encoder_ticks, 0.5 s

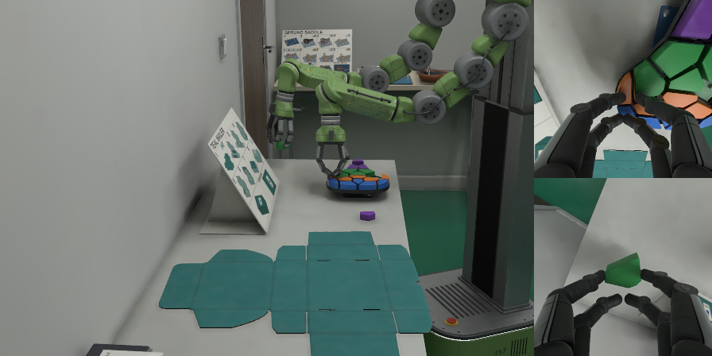R joints 9 23 26 56 147 113 35, 654 -266 96, 23 4 -97, -17 98 0, 45, tips 18 -30 146, 18 31 146, -18 9 141, -18 -9 141. L joints -20 29 8 70 116 135 126, 582 69 78, 9 21 -97, -94 35 -1, 12, tips 18 24 145, 18 -4 144, -18 -5 147, -18 7 146. Torso joints 722. Base. Camera 1329 1908 769, -26 -90 -34, -96 29 -3
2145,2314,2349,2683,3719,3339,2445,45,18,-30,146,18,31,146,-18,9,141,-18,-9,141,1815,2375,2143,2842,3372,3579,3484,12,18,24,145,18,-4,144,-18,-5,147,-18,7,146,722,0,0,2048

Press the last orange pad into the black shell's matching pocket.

2125,2331,2324,2688,3657,3334,2712,30,18,-13,142,18,9,140,-18,10,141,-18,-9,141,1815,2375,2134,2835,3378,3567,3494,0,18,11,142,18,6,139,-18,6,138,-18,-6,138,720,0,0,2048
